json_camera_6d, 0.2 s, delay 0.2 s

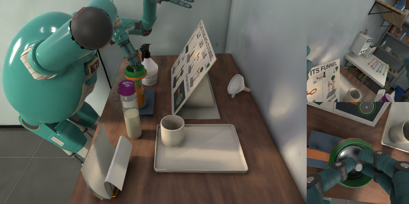R -69 -148 866, 44 79 42, 22 36 -91, 5, tips 0 -12 145, 12 9 145, -12 11 147. L 80 -400 860, 40 49 -77, -85 -11 -51, 126, tips 0 75 145, 12 -74 147, -12 -74 147. Camera 613, -7 -80 -60
{"right": {"position": [-0.069, -0.148, 0.866], "rotation": [0.868, -0.497, 0.017, 0.222, 0.357, -0.907], "gripper": 0.005, "thumb": [0.000, -0.012, 0.145], "index": [0.012, 0.009, 0.145], "middle": [-0.012, 0.011, 0.147]}, "left": {"position": [0.080, -0.400, 0.860], "rotation": [0.337, -0.863, -0.376, -0.851, -0.108, -0.514], "gripper": 0.126, "thumb": [0.000, 0.075, 0.145], "index": [0.012, -0.074, 0.147], "middle": [-0.012, -0.074, 0.147]}}

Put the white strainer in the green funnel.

{"right": {"position": [-0.068, -0.148, 0.866], "rotation": [0.868, -0.497, 0.017, 0.222, 0.357, -0.907], "gripper": 0.014, "thumb": [0.000, -0.017, 0.145], "index": [0.012, 0.013, 0.145], "middle": [-0.012, 0.016, 0.147]}, "left": {"position": [0.080, -0.400, 0.860], "rotation": [0.337, -0.863, -0.376, -0.851, -0.108, -0.514], "gripper": 0.126, "thumb": [0.000, 0.075, 0.145], "index": [0.012, -0.074, 0.147], "middle": [-0.012, -0.074, 0.147]}}
